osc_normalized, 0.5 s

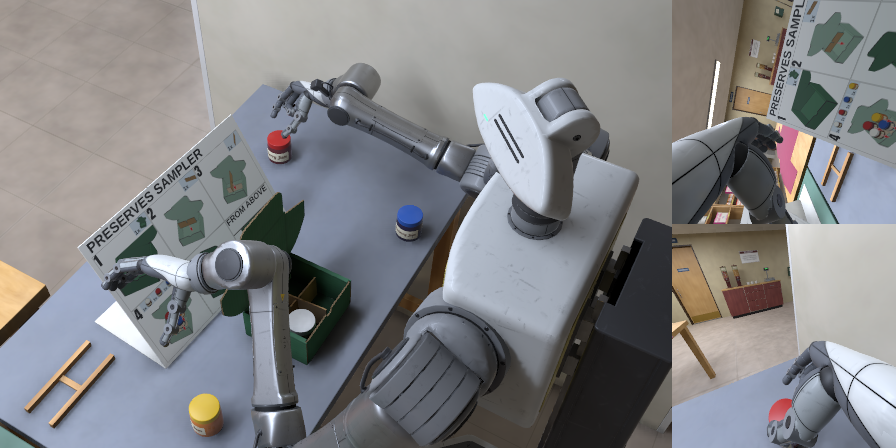R 742 -423 111, 40 53 -74, 78 -63 -2, 36, tips 13 15 134, 16 86 136, 7 47 80, -11 44 71. L 603 199 232, 30 58 -76, -95 24 -19, 104, tips 8 16 130, 25 -119 131, 6 -119 132, -11 -120 128. Base. Camera -71 706 1354, 33 -56 -76, -86 -51 0

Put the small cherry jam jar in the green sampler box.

[0.023, 0.004, -0.138, 0.000, 0.000, 0.000, 0.17, -0.009, -0.034, 0.000, 0.000, 0.038, 0.000, 0.000, 0.000, 0.000, 0.000, 0.000, 0.000, 0.000, 0.000, 0.000, 0.000, 0.000, 0.000, -1.00, 0.000, 0.000, 0.000, 0.000, 0.000, 0.000, 0.000, 0.000, 0.000, 0.000, 0.000, 0.000, 0.000, 0.000, 0.000]
